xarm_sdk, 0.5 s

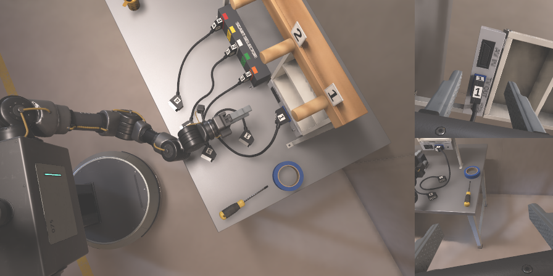R 290 -410 1212, 81 30 -51, 41 -90 12, 110. L 746 137 965, 98 20 0, 0 0 100, 56. Base. Camera 547 -63 1963, 5 15 -99, 97 -26 1
right.set_servo_cartesian([290.5, -410.3, 1211.7, 166.4, -58.3, 36.0])
right.set_gripper_position(850)
left.set_servo_cartesian([745.8, 136.9, 965.0, 89.8, 0.1, 101.5])
left.set_gripper_position(433)
base.move(0.0, 0.0, 0.0)

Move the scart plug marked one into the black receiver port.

right.set_servo_cartesian([290.8, -410.6, 1211.6, 166.4, -58.3, 35.9])
left.set_servo_cartesian([810.3, 97.6, 966.6, 90.2, -0.2, 101.1])
left.set_gripper_position(281)
base.move(0.2, 0.0, 0.0)
